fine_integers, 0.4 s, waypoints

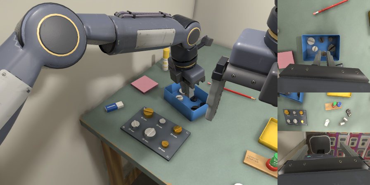R 430 -110 295, 0 0 -100, 0 -100 0, 110. L 706 77 73, 22 -11 -97, -46 -89 0, 18. Camera 194 -83 519, 62 43 -66, 55 -84 -2
42989,-11035,29517,31392,1,-15,11000,70559,7691,7337,29815,-7208,3642,1755

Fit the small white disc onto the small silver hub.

42992,-11048,29518,31403,3,0,11000,62124,10010,8111,26957,-13583,3266,44
